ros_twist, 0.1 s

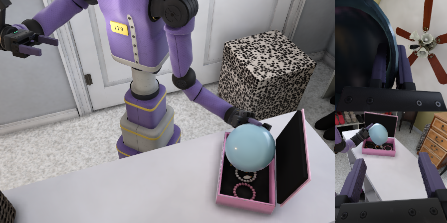R 349 -70 439, -19 98 -7, 94 20 27, 68. L 145 479 186, 60 56 57, -63 -12 77, 11. Camera 799 510 904, -61 -31 -73, -45 89 -1

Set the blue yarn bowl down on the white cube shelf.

right_twist: {linear: {x: 0.000, y: 0.000, z: 0.000}, angular: {x: 0.00, y: 0.00, z: 0.00}}
right_gripper: {position: 0.068}
left_twist: {linear: {x: 0.042, y: 0.005, z: 0.022}, angular: {x: 0.06, y: 0.33, z: -0.09}}
left_gripper: {position: 0.000}
